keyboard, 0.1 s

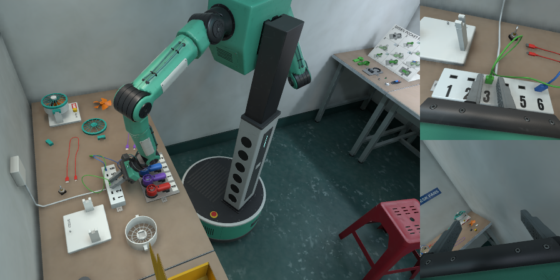R 199 779 1724, -99 7 11, 13 30 94, 110. L -324 1072 811, -74 57 -35, -42 1 91, 25. Base. Camera 1126, 7 69 72, 100 -9 0

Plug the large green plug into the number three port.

L> d4 r5 w2 q1 l1
